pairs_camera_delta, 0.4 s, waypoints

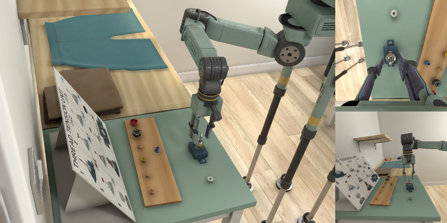R 108 73 1194, -8 80 60, -94 13 -30, 39. Camera 885, 9 -77 -63

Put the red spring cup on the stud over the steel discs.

position x=-51 y=-51 z=-4 rotation rx=-14.4 ry=+5.0 rz=+1.5
